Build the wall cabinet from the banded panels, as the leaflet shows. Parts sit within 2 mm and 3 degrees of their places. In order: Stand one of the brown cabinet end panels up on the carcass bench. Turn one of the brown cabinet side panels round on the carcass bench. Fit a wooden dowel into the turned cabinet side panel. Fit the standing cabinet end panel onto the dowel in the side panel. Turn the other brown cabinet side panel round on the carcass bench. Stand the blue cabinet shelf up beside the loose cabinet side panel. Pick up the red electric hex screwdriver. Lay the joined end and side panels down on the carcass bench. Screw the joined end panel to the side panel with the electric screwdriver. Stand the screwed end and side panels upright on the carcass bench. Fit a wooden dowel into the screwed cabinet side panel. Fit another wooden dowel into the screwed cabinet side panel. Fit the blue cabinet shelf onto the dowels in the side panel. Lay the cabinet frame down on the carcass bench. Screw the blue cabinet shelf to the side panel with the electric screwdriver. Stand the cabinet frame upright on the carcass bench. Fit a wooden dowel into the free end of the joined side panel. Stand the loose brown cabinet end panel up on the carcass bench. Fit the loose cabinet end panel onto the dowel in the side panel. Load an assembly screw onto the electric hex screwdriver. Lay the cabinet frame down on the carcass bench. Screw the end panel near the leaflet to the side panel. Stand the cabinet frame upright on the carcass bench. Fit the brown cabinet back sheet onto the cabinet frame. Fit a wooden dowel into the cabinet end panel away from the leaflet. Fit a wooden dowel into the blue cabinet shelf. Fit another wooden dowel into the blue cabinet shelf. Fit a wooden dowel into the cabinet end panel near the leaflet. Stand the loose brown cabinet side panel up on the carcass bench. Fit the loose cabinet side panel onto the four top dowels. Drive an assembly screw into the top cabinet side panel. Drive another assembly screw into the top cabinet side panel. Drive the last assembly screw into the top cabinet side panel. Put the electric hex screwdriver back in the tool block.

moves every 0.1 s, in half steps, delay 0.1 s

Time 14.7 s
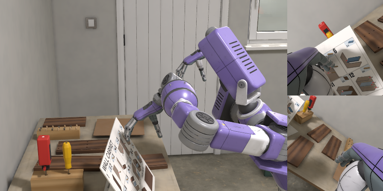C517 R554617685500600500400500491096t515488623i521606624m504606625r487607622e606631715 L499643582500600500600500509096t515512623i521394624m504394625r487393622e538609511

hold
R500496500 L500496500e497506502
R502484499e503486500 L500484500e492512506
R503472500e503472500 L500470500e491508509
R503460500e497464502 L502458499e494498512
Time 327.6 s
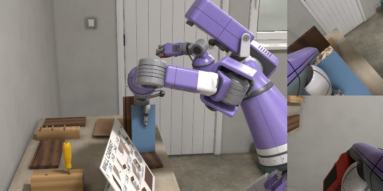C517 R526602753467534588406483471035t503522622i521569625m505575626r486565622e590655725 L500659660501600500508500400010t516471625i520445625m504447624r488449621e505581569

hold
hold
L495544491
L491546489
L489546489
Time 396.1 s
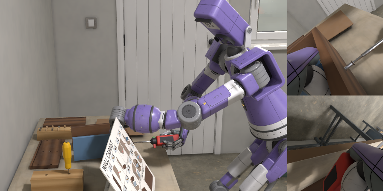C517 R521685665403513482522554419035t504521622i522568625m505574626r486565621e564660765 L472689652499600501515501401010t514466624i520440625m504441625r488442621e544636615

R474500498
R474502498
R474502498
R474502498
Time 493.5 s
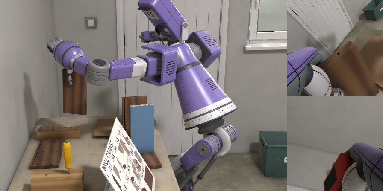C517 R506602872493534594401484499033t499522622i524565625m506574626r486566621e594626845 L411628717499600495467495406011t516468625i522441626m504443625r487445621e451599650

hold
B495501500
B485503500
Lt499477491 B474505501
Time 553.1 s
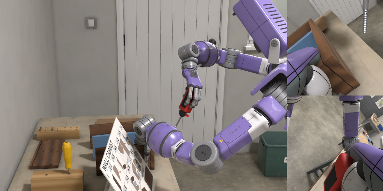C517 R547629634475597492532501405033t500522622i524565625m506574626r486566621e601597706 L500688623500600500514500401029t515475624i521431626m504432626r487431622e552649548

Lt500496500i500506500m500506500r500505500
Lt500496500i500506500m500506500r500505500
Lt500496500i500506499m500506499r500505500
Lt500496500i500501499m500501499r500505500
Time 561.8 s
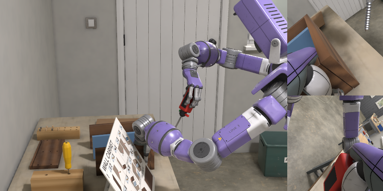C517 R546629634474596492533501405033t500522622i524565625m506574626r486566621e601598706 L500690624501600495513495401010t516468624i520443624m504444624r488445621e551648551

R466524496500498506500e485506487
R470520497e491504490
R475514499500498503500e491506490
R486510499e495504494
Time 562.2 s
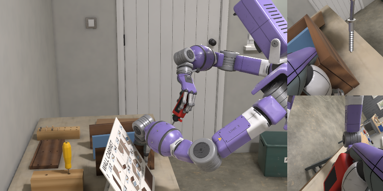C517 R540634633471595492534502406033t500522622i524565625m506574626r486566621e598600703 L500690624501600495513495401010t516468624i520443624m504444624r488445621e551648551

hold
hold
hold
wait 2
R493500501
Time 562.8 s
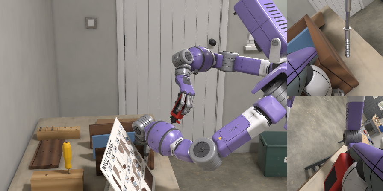C517 R538636633470595491534502406033t500522622i524565625m506574626r486566621e597600702 L500690624501600495513495401010t516468624i520443624m504444624r488445621e551648551

hold
R494500500
hold
hold
R500502500501500504500
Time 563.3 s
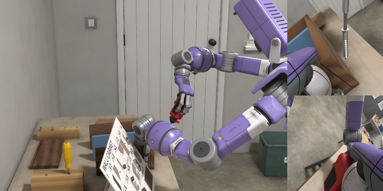C517 R538636633470595491534502406033t500522622i524565625m506574626r486566621e597600702 L500690624501600495513495401010t516468624i520443624m504444624r488445621e551648551

R501502499501498510500
R504504499501498513500
R509508498501498513500
R516516499504496516500
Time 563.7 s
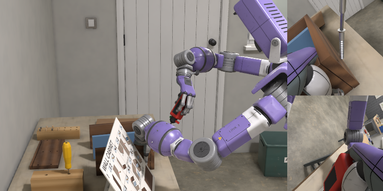C517 R538636632464593492535505406033t500522622i524565625m506574626r486566621e599601704 L500690624501600495513495401010t516468624i520443624m504444624r488445621e551648551

R521522500503496519500
R525526501502494523500
R528532501503494527500
R530538503504494529500e541514530
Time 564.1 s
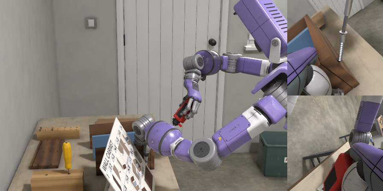C517 R543641632451587493537513408033t500522622i524565625m506574626r486566621e604604709 L500690624501600495513495401010t516468624i520443624m504444624r488445621e551648551

R534544504504492531500e547518530
R534548504506492533500e548526529
R531552507504492534500e550534525
R528556507506492536500e551538523
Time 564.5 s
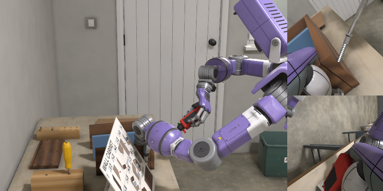C517 R549650633432573493537525410033t500522622i524565625m506574626r486566621e614608715 L500690624501600495513495401010t516468624i520443624m504444624r488445621e551648551

R524560508506492536500
R518560508506492536500
R514560509506492536500
R509562510506492536500
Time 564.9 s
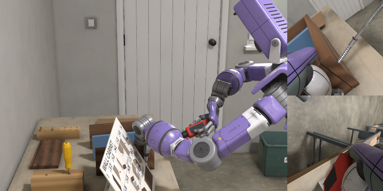C517 R554662634415552491533538414033t500522622i524565625m506574626r486566621e626619719 L500690624501600495513495401010t516468624i520443624m504444624r488445621e551648551

R504562513504492534500
R498556513504494531500
R495546510505496526500
R493534507503496519500m500480493
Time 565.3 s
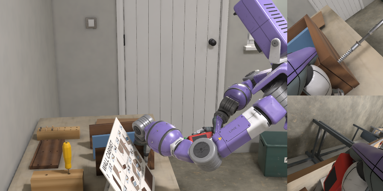C517 R556674637405529487526549417033t500522622i524565625m506574626r486566621e637631719 L500690624501600495513495401010t516468624i520443624m504444624r488445621e551648551

R488522505502498511500
R489512502503498506500
R490504498
R490500498m498481494
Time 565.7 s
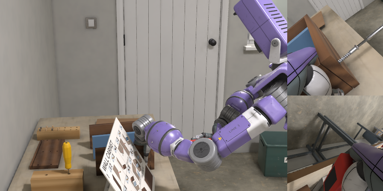C517 R554679637403519485523553418033t500522622i524566625m507574626r486566621e640636718 L500690624501600495513495401010t516468624i520443624m504444624r488445621e551648551

R492500500
hold
hold
hold
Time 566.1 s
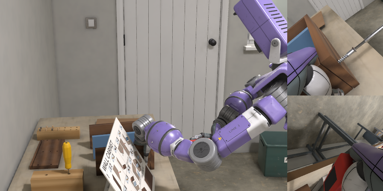C517 R553679637403519485523553419033t500522622i524566625m507574626r486566621e639636717 L500690624501600495513495401010t516468624i520443624m504444624r488445621e551648551

hold
R497500500
R492502500
R487502498
R485502498
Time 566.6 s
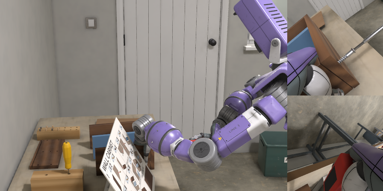C517 R552679637403519485523553419033t500522622i524566625m507574626r486566621e639636717 L500690624501600495513495401010t516468624i520443624m504444624r488445621e551648551

R483502499
R482502498 L506536492
R482502498
R480500499
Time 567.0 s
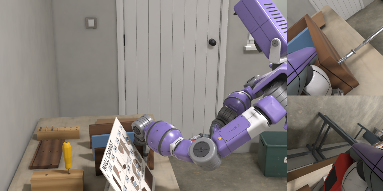C517 R551680637403519485523553419033t499522622i524565625m507574626r486567621e637636717 L499690624501600495514495401010t515468624i520443624m504444624r488445621e551648551

R480500499
R479500498
R479500498t520549478i496475489m498480493r502492498 L510538493
R477500499
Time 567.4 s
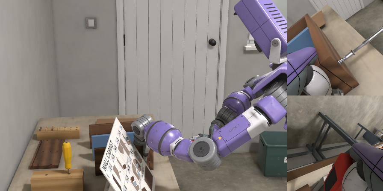C517 R551680637403518484523554419033t499522621i524565625m506574626r486567621e637636717 L499690624501600495514494401010t515468624i520443624m504443624r488445621e551648552

R476500498
hold
R476498498
hold
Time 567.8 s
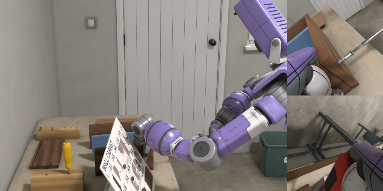C517 R550680637403518485523554419034t499521622i520566625m505574626r485566621e636636716 L499690624501600495514494401010t515468624i520443624m504443624r488445621e551648552

R476498498
hold
R476500498
hold
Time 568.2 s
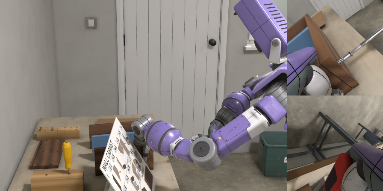C517 R550680637403518485523554419034t499521622i520566625m505574626r485566621e636636716 L499690624501600495514494401010t515468624i520443624m504443624r488445621e551648552

R476498498
R476498498
R476498498497502497500
hold
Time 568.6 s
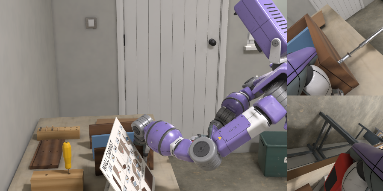C517 R549680637403518485523554419034t499521622i520566625m505574626r485566621e635636716 L499690624501600494514494401010t515468624i520443624m504443624r488445621e551648552

R476500498
hold
R476498498
hold
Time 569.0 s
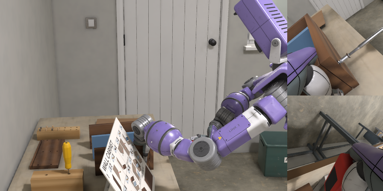C517 R549680637403518485523554419034t499521621i520566625m505574626r484566621e635637716 L499690624501600494514494401010t515468624i520443624m504444624r488445621e551648552

R476498498
hold
R476500498
hold
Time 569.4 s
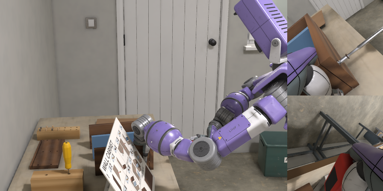C517 R548680637403518485523555419034t498521621i520566625m505574626r484567621e635637716 L499690624501600494514494401010t515468624i520443624m504443624r488445621e551648552

R476498498
hold
R476500498
hold
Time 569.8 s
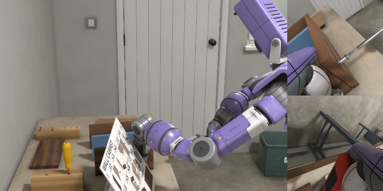C517 R548681636403518485523555419034t498521621i520566625m505574626r484567621e634637716 L499690624501600494514494401010t515468624i520443624m504443624r488445621e551648552

R476498498
R476498498 L510540493
R476500498
R475500496
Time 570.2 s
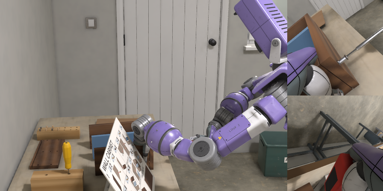C517 R548681636403518485523555419034t498521621i520566625m505574626r484567621e634637716 L499690624501600494514494401010t515468624i520443624m504444624r488445621e551648552

hold
hold
hold
R475500499
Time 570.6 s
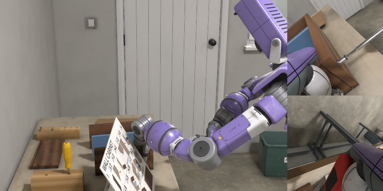C517 R548681636403518485522555419034t498521621i520566625m505574626r484567621e634637715 L499690624501600494514494401010t515468624i520443624m504443624r488445621e551648552

hold
R473498497
hold
hold
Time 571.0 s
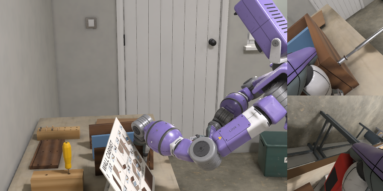C517 R547681636403518485522555419034t498521621i520566625m505574626r484567621e634637715 L499690624501600494514494401010t515468624i520443624m504443624r488445621e551648552

hold
hold
hold
hold
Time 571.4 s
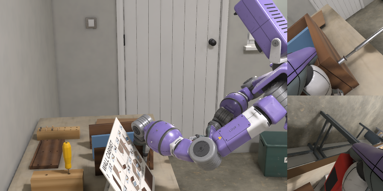C517 R547681636403518485522555419034t498521621i520566625m505574626r484567621e634637715 L499690624501600494514494401010t515468624i520443624m504443624r488445621e550648552

hold
hold
R476500498
hold
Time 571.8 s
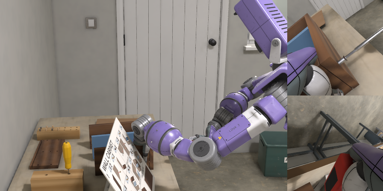C517 R547681636403518485523555419034t498521621i520566625m505574626r484567621e633637715 L499690624501600494514494401010t515468624i520443624m504444624r488445621e550648552

hold
R475500496
hold
hold
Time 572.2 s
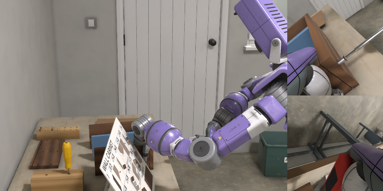C517 R547681636403518485522555419034t498521621i520566624m505574626r484567621e633637715 L499690624501600494514494401010t515468624i520443624m504443624r488445621e550648552

hold
hold
hold
R475500499
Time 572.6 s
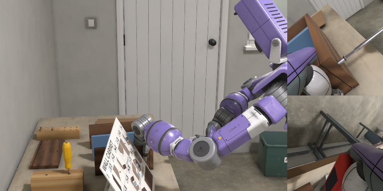C517 R547681636403518485522555419034t498521621i520566624m505574626r484567621e634637715 L499690624501600494514494401010t515468624i520443624m504443624r488445621e550648552

hold
R473500497
hold
hold
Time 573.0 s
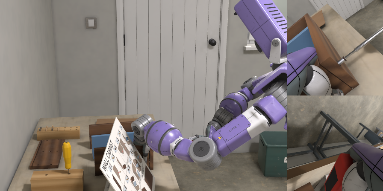C517 R547681636403518485522555419034t498521621i520566624m505574626r484567621e633637715 L499690624501600494514494401010t515468624i520443624m504443624r488445621e550648552

R476498498
hold
R475500499
R473500497
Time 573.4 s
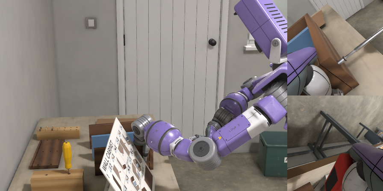C517 R547681636403518485522555419034t498521621i520566624m505574626r484567621e633637715 L499690624501600494514494401010t515468624i520443624m504443624r488445621e550648552

hold
hold
R476500498
hold
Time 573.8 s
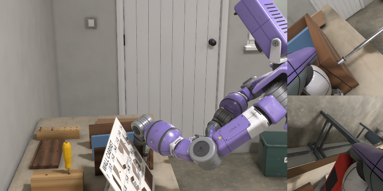C517 R547681636403518485522555419034t497521621i520566624m505574626r484567621e633637715 L499690624501600494514494401010t515468624i520443624m504443624r488445621e550648552

R475500499
hold
hold
R475500496
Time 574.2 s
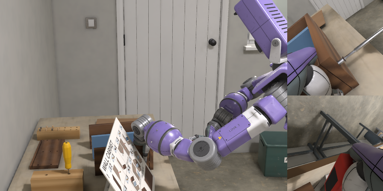C517 R546681636403518485523555420034t497521621i520566624m505574626r484567621e633637715 L499690624501600494514494401010t515468624i520443624m504443624r488445621e550648552

hold
hold
hold
hold
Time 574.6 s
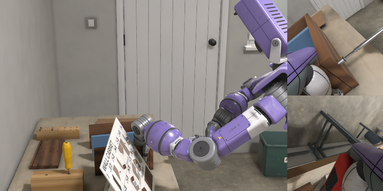C517 R546681636403517485522555419034t497521621i520566624m505574626r484567621e633637715 L499690624501600494514494401010t515468624i520443624m504443624r488445621e550648552

R473498497
hold
hold
R475500499
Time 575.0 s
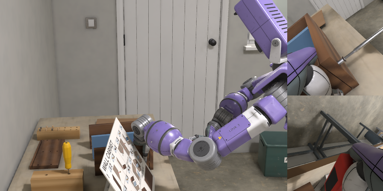C517 R546681636403518485522555419034t497521621i520566624m505574626r484567621e633637715 L499690624501600494514494401010t515468624i520443624m504443624r488445621e550648552

hold
hold
hold
hold
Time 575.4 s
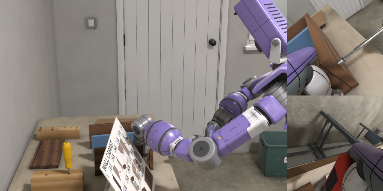C517 R546681636403518485522555420034t497521621i520566624m505574626r484567621e633637715 L499690624501600494514494401010t515468624i520443624m504443624r488445621e550648552

hold
hold
R473500497
hold
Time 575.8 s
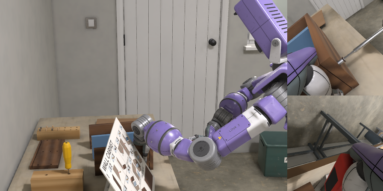C517 R546681636403518485522555420033t497521621i520566624m505574626r484567621e633637715 L499690624501600494514494401010t515468624i520443624m504443624r488445621e550648552

R476500498
R476500498
hold
hold
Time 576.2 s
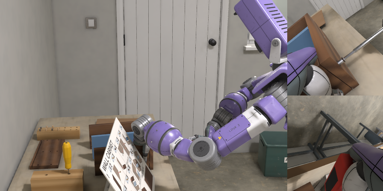C517 R546681636403518485522555420033t497521621i520566624m505574626r484567621e633637715 L499690624501600494514494401010t515468624i520443624m504443624r488445621e550648552

R475500496
hold
hold
hold
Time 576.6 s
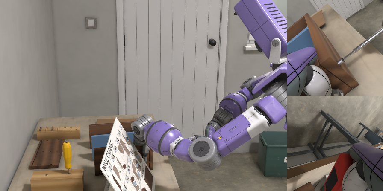C517 R546681636403517485522555420033t497521621i520566624m505574626r484567621e633637715 L499690624501600494514494401010t515468624i520443624m504443624r488445621e550648552

hold
R475500499
hold
hold
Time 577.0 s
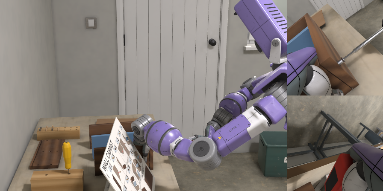C517 R546681636403518485522555420033t497521621i520566624m505574626r484567621e632637715 L499690624501600494514494401010t515468624i520443624m504443624r488445621e550648552

hold
hold
hold
R473500497
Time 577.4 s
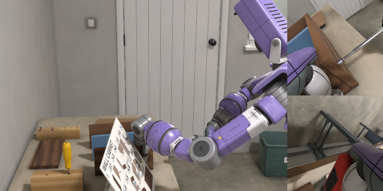C517 R546681636403518485522555420033t497521621i520566624m505574626r484567621e633637715 L499690624501600494514494401010t515468624i520443624m504443624r488445621e550648552

hold
R476500498
R476500498
hold
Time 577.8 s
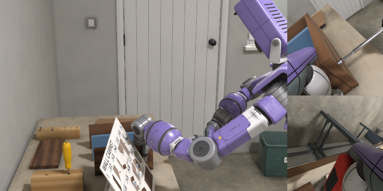C517 R546681636403518485522555420033t497521621i520566624m505574626r484567621e632637715 L499690624501600494514494401010t515468624i520443624m504443624r488445621e550648552

hold
hold
R475500499
hold
